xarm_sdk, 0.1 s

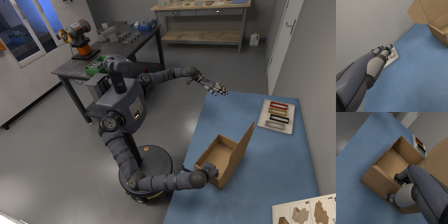R 623 -240 870, 3 10 -99, 25 96 11, 6, tips 15 34 125, 21 56 126, 4 55 126, -12 53 123, -29 52 109. L 558 276 992, 30 -7 -95, -93 21 -31, 30, tips 56 -104 75, 26 -144 97, 4 -153 101, -18 -145 97, -40 -122 85. Base. Camera 691 -714 1783, -33 66 -67, 93 34 -12
right.set_servo_cartesian([622.9, -240.0, 870.2, 173.9, 0.3, 165.5])
right.set_gripper_position(56)
right.move_thumb(15.4, 34.0, 124.7)
right.move_index(21.0, 56.1, 125.9)
right.move_middle(3.8, 54.6, 125.6)
right.move_ring(-12.2, 53.1, 122.5)
right.move_little(-28.6, 52.0, 109.4)
left.set_servo_cartesian([557.7, 275.7, 992.4, -162.1, -0.1, -103.0])
left.set_gripper_position(264)
left.move_thumb(55.6, -103.7, 74.8)
left.move_index(26.4, -143.7, 96.7)
left.move_middle(4.4, -153.3, 101.5)
left.move_ring(-17.8, -145.1, 97.4)
left.move_little(-40.0, -122.4, 84.9)
base.move(0.0, 0.0, 0.0)

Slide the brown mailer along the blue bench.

right.set_servo_cartesian([622.9, -240.2, 869.8, 173.9, 0.3, 165.4])
right.set_gripper_position(103)
right.move_thumb(15.4, 31.0, 124.7)
right.move_index(21.0, 59.6, 125.8)
right.move_middle(3.8, 58.1, 125.5)
right.move_ring(-12.2, 56.6, 121.8)
right.move_little(-28.6, 56.1, 109.3)
left.set_servo_cartesian([557.8, 275.6, 992.4, -162.1, -0.1, -102.9])
left.move_thumb(55.8, -104.1, 75.1)
left.move_index(26.6, -143.1, 97.1)
left.move_middle(4.4, -153.3, 101.4)
left.move_ring(-18.1, -144.5, 97.8)
left.move_little(-40.0, -122.5, 84.9)
